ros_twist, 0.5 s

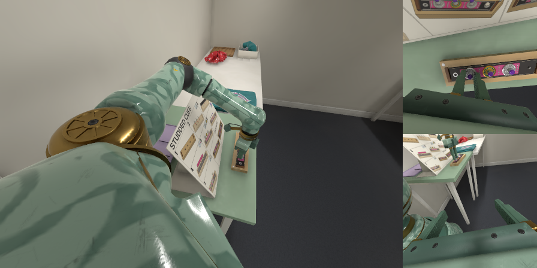R 277 -215 70, 42 81 -42, 89 -45 3, 110. L 469 329 43, 0 1 -100, 90 43 0, 20. Base. Head 60 45. Camera 110 71 569, 35 62 -70, 87 -50 0

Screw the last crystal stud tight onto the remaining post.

right_twist: {linear: {x: 0.000, y: 0.000, z: 0.000}, angular: {x: 0.00, y: 0.00, z: 0.00}}
right_gripper: {position: 0.110}
left_twist: {linear: {x: 0.000, y: 0.000, z: 0.000}, angular: {x: 0.00, y: -0.01, z: 2.06}}
left_gripper: {position: 0.020}
cmd_vel: {linear: {x: 0.000, y: 0.000}, angular: {z: 0.000}}
head: {pan: 0.00, tilt: 0.00}
